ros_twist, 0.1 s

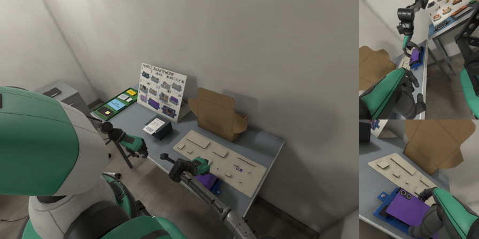R 396 -27 45, 1 0 -100, 100 7 1, 70, tips 15 4 124, 23 88 125, 6 90 125, -10 41 60, -21 40 54. L 272 233 71, 6 -12 -99, -48 87 -13, 8, tips 17 -31 106, 18 -63 107, 6 -44 74, -10 -40 66, -21 -39 60. Base. Camera 124 -321 760, 45 58 -67, 70 -70 -14

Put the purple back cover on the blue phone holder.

right_twist: {linear: {x: 0.000, y: 0.000, z: -0.017}, angular: {x: 0.00, y: 0.09, z: -0.04}}
right_gripper: {position: 0.055}
right_thumb: {thumb_x: 0.000, thumb_y: 0.000, thumb_z: 0.000}
right_index: {index_x: 0.000, index_y: 0.000, index_z: 0.000}
right_middle: {middle_x: 0.000, middle_y: 0.000, middle_z: 0.000}
right_ring: {ring_x: 0.000, ring_y: 0.000, ring_z: 0.000}
right_little: {little_x: 0.000, little_y: 0.000, little_z: 0.000}
left_twist: {linear: {x: 0.000, y: 0.000, z: 0.000}, angular: {x: 0.00, y: 0.00, z: 0.00}}
left_gripper: {position: 0.008}
left_thumb: {thumb_x: 0.000, thumb_y: 0.000, thumb_z: 0.000}
left_index: {index_x: 0.000, index_y: 0.000, index_z: 0.000}
left_middle: {middle_x: 0.000, middle_y: 0.000, middle_z: 0.000}
left_ring: {ring_x: 0.000, ring_y: 0.000, ring_z: 0.000}
left_little: {little_x: 0.000, little_y: 0.000, little_z: 0.000}
cmd_vel: {linear: {x: 0.000, y: 0.000}, angular: {z: 0.00}}
